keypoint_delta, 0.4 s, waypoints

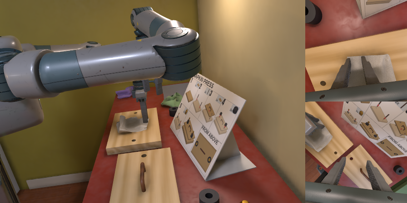R -38 287 856, -1 100 0, 67 0 -74, 61. L -108 516 1096, -1 100 0, -1 0 -100, 32. Base. Camera 565, -5 36 93, 99 14 0

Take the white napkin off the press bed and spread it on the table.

R500501500500499503499499502 L500503496500500511500500491 B500501500
